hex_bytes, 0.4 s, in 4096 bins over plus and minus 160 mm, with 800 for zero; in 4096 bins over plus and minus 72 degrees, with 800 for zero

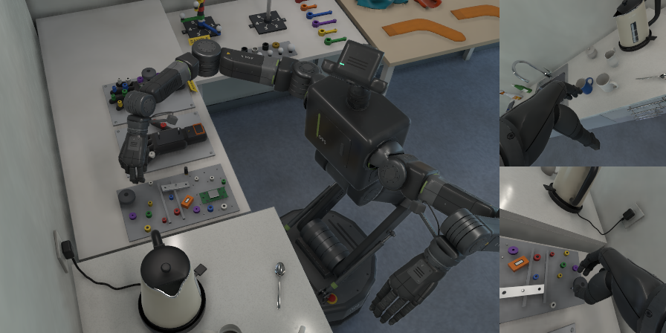R -286 1271 966, 0 100 -3, -17 -3 -99, 26, tips 16 26 124, 24 67 124, 6 68 124, -10 41 65, -21 39 59. L 356 1050 480, 0 100 0, 83 0 55, 96, tips 15 12 123, 21 -106 124, 4 -106 125, -13 -107 122, -28 -104 102. Base. Camera 2250, 3 78 62, 100 -4 0

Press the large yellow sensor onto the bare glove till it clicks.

8ECA8A9677F980B7FFABE7FA8018028007FE8098008098008017FC8018008008007FC7FB803800800800000800800800800800800800800800800800800800800800800800800
